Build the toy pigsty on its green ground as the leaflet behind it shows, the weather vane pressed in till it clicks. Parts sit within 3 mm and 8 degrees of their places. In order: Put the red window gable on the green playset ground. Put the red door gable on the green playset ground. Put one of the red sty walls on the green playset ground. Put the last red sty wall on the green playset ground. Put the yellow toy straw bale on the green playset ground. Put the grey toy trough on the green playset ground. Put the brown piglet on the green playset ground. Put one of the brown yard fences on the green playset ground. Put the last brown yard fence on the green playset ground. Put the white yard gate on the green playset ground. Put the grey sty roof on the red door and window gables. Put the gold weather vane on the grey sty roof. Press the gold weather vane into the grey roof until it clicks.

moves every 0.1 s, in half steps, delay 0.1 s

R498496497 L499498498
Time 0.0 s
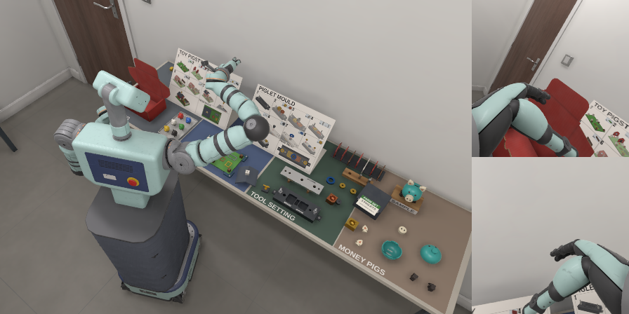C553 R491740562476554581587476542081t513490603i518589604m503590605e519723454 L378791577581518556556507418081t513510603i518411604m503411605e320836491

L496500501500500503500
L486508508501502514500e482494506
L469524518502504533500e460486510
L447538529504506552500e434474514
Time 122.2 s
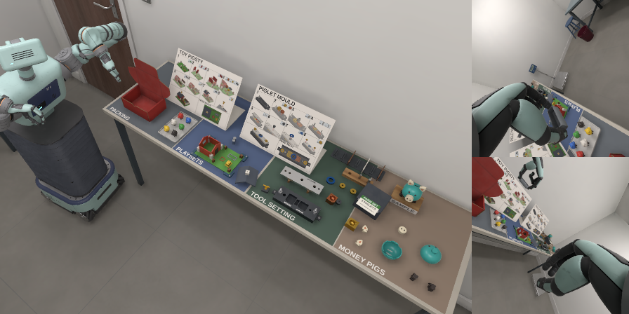C553 R303768495540591486592462512013t512526605i518552605m503553605e210762453 L369763562527596506440512579022t512485604i512437605m505462552e353756643

B544463538
B547460542
B549459543
B549460543
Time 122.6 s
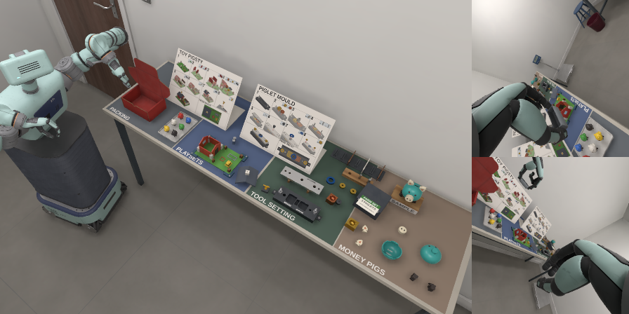C553 R325768479541591491589462523013t512526605i518552605m503553605e238762426 L382763554526596510431512571022t512485604i512437605m505462552e356756633

B547461541
B543464538
B538468534
B532473528
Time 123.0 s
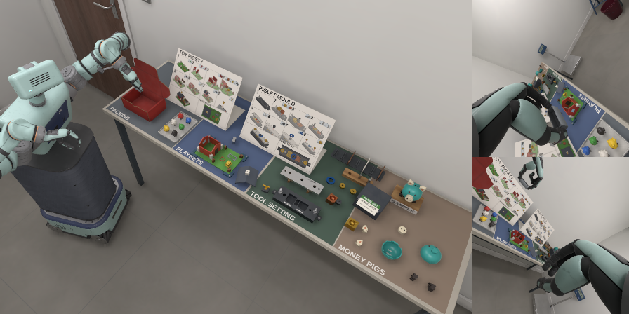C553 R348768467542591496586462533013t512526605i518552605m503553605e267762405 L396763549525596513423511563022t512485604i512437605m505462552e360756625

B523480521
B514488513
B507495505
B506496504
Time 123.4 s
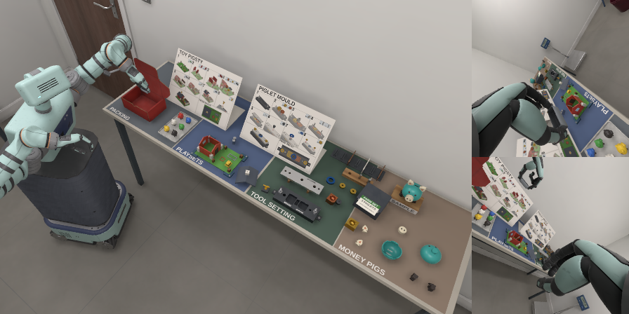C553 R356768463542591498585462537013t512526605i518552605m503553605e278761398 L401763547524596514420511559022t512485604i512437605m505462552e361756622

B512491510
B521484517
B531478524
B539472529
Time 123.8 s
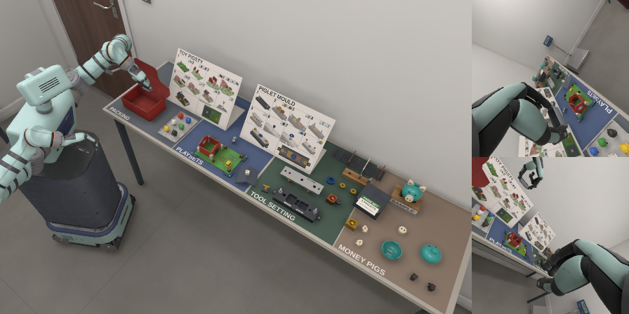C553 R366768462543591500583461541013t512526605i518552605m503553605e293762391 L406763547524596515418512555022t512485604i512437605m505462552e365756618

B545468534
B549466538
B552464540
L496496504 B553463541
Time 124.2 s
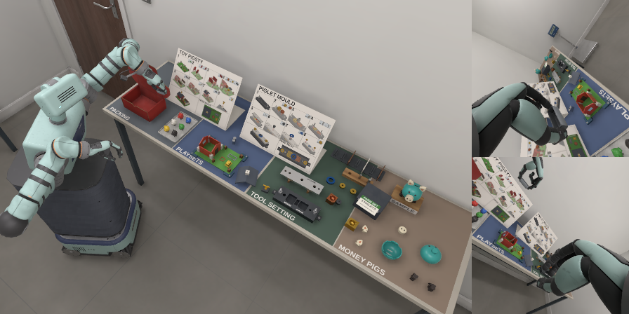C553 R393768455542591505577461550013t512526605i518552605m503553605e327762377 L423763544522596518412512546022t512485604i512437605m505462552e373756611

B553463541
B551465539
Lt502486498i502513498 B548467536
B542471532
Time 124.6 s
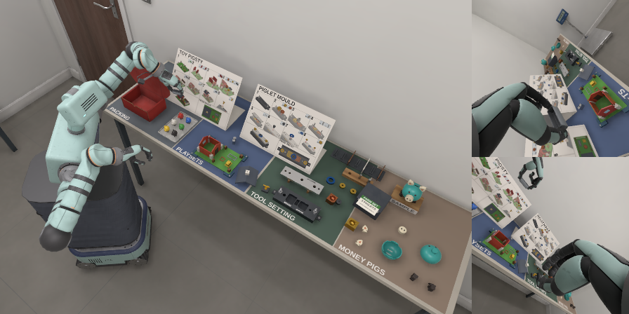C553 R422768451541591510571462559013t512526605i518552605m503553605e364762367 L441763544519596520407511535022t512485604i512437605m505462552e383756604

B534476527
B526481521
B518487514
B509494507
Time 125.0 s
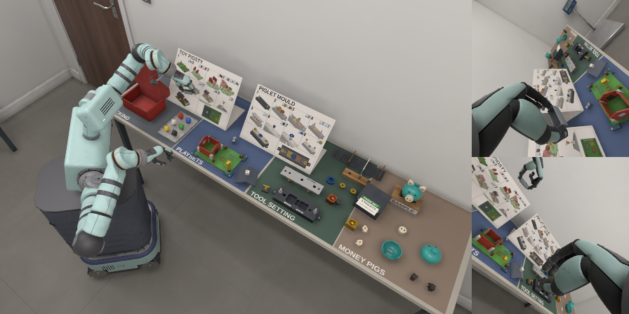C553 R437768451540591512567462564013t512526605i518552605m503553605e386761364 L450763545518596521405511528022t513484605i513437606m505462552e388756602

hold
hold
hold
hold
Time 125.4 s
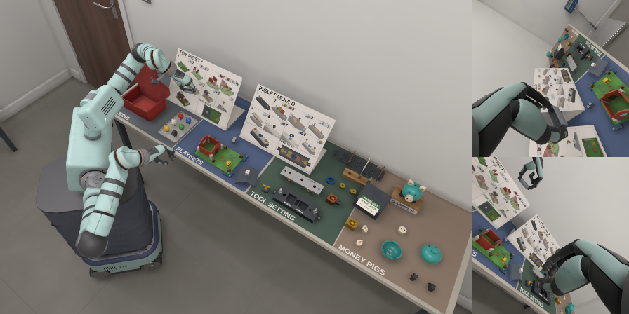C553 R437768452541591512566461564013t512526605i518552605m503553605e387761363 L449763546518596521405512528022t513484605i513437606m505462552e388756602

hold
hold
hold
hold
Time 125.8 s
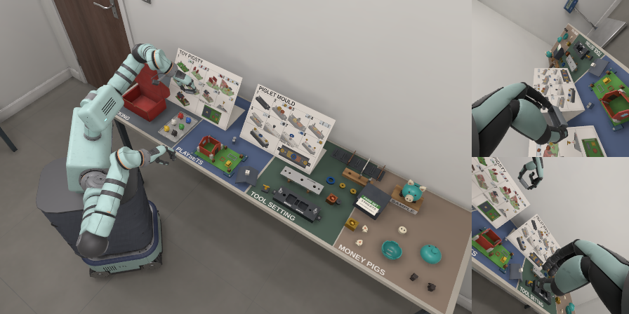C553 R438768452540591513567462564013t512526605i518552605m503553605e387762364 L450763546518596521405511528022t513484605i513437606m505462552e388756602

L512496491500502500500
L534502479499504502500
L554522468497508503500
L570540460497510503500
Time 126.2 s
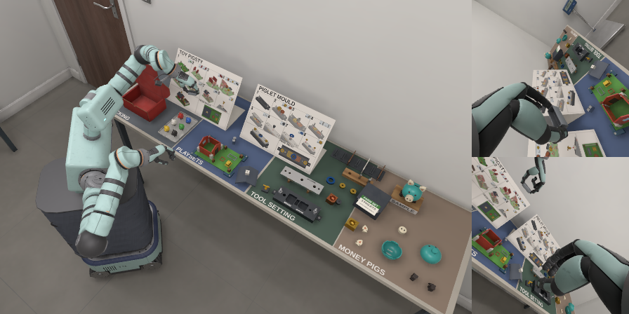C553 R437768452540591512567462564013t512526605i518552605m503553605e387762364 L457765542517597520406510531022t513484605i513437606m505462552e395758598

L576550456497510503500
L577554454497512503500
L577556454497512503500
L576560456497512503500
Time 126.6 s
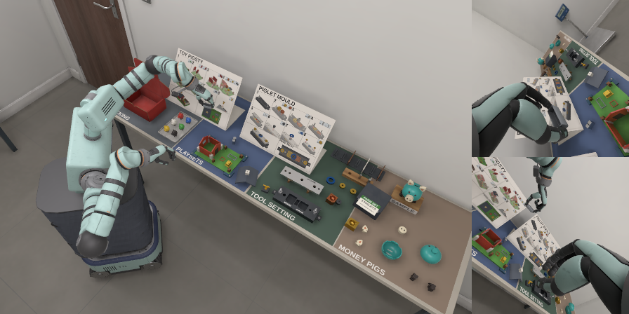C553 R437768452540591512567462564013t512526605i518552605m503553605e387762364 L475777532515598516408507539022t513484605i513437606m505462552e407766588

L570566460496512501500
L563574464496512501500
L554584468496512501500
L545590474496512501500
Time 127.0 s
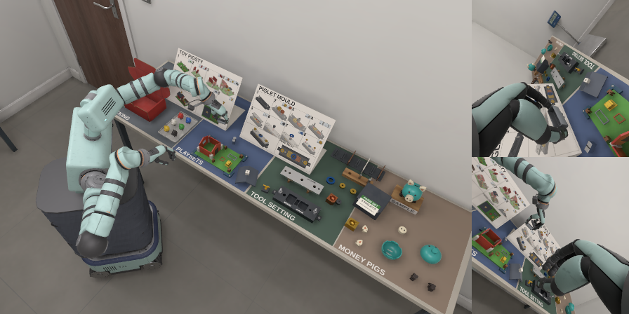C553 R438768452540591512567462564013t512526605i518552605m503553605e387761364 L490794524513598512412506547022t513484605i513437606m505462552e415778579

L536596479494512501500
L529600483494512501500
L524602488496512501500
L516604492496512501500
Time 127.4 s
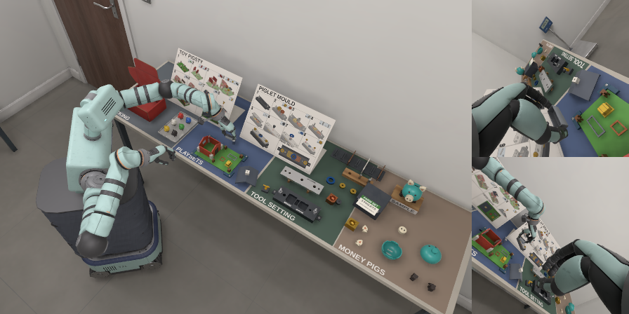C553 R437768452540591512567462564013t512526605i518552605m503553605e387761363 L497816519512599508416506555022t513484605i513437606m505462552e418792574

L509604496496510501500
L505598497496508501500
L502580500
L499560502
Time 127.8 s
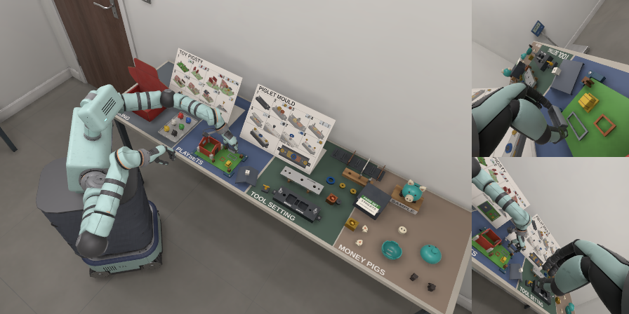C553 R438768452540591512567462564013t512526605i518552605m503553605e387761364 L499838518511599505420506559022t513484605i513437606m505462552e417804573

L496534501
L496514499
hold
hold
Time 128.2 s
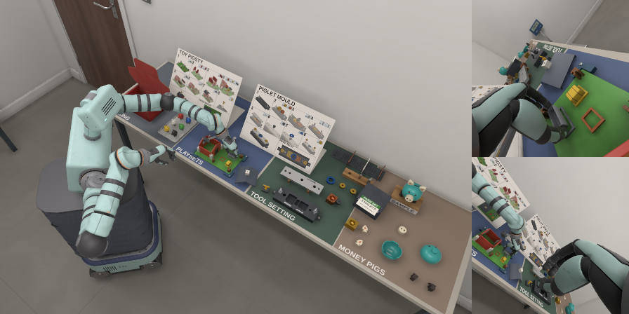C553 R437768452540591513567461564013t512526605i518552605m503553605e387761363 L499843518511599505420506559022t513484605i513437606m505462552e417807573

L499496502
hold
L497496503499500502500
L497498503496500509500
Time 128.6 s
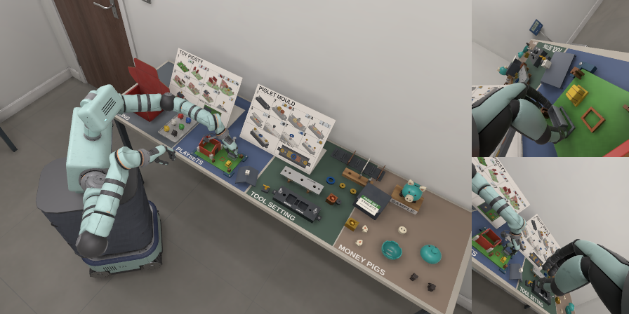C553 R437768452540591513567462564013t512526605i518552605m503553605e387761364 L499843518510599505420506559022t513484605i513437606m505462552e417807572

L499502504495500514500
L499502502497500511500
L498502500
hold
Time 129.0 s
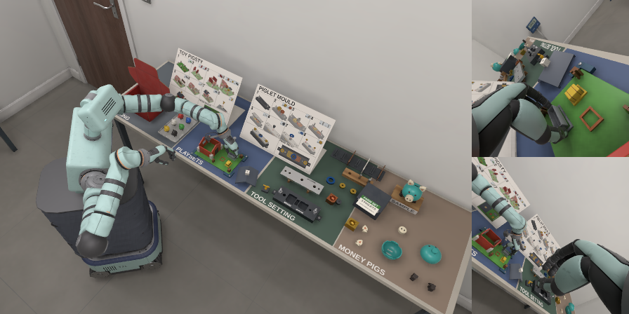C553 R438768452540591513567462564013t512526605i518552605m503553605e387761364 L499844518503600502419501559022t513484605i513437606m505462552e418807570

L497500503
L499500502
L500498502
L500498502503500495500
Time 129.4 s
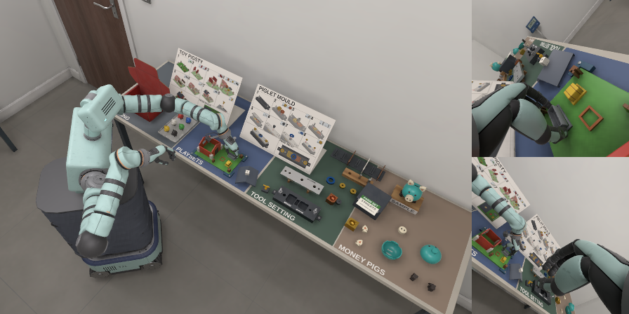C553 R437768452540591513567461564013t512526605i518552605m503553605e387761364 L500845518503600502419501559022t513484605i513437606m505462552e418807570

L498498500506500490500
L494498500505500488500
L492500500506500490500
hold
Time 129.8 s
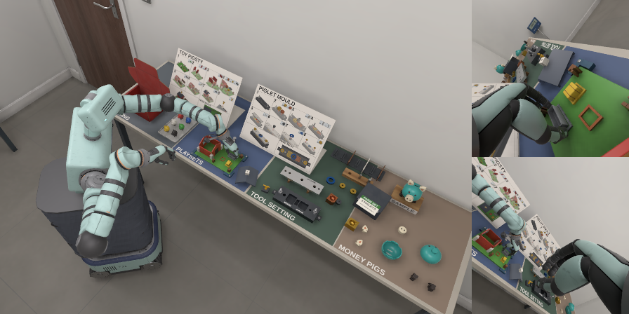C553 R437768452540591513567461564013t512526605i518552605m503553605e387761364 L499845518510599507420504559022t513484605i513437606m505462552e417808572

L496498501500500498500
hold
hold
Lt501490498i501511498
